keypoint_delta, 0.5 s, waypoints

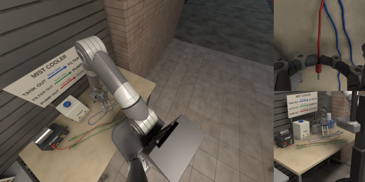R -325 878 421, 0 100 0, 39 0 -92, 2, tips 0 -15 158, 30 106 171, 0 10 160, -30 108 170. Base. Camera 918, 0 85 53, 100 0 0

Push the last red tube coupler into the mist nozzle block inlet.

R525496506509500498487501504t500505498i500493503m500494497r500493504 B500500500
